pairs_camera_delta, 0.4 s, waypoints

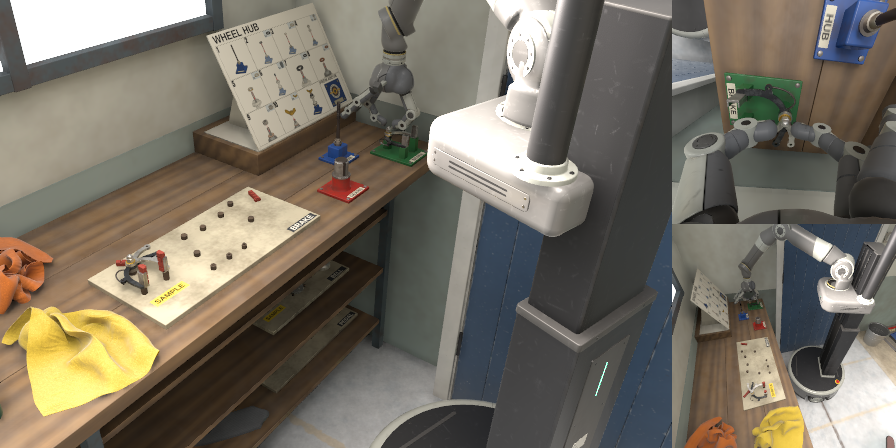R 144 -266 1704, -2 84 54, -85 -30 44, 16, tips 0 -21 158, 30 124 158, 0 19 160, -30 124 157. Base. Camera 768, 2 -84 -54

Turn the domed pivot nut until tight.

position x=+1 y=-2 z=+2 rotation rx=+1.1 ry=-41.8 rz=-26.9 grip=+1 thumb thumb_x=+0 thumb_y=+0 thumb_z=+0 index index_x=+0 index_y=+1 index_z=-1 middle middle_x=+0 middle_y=-1 middle_z=+0 ring ring_x=+0 ring_y=+0 ring_z=+0 | base forward=+0 left=+0 turn_left=+0.0
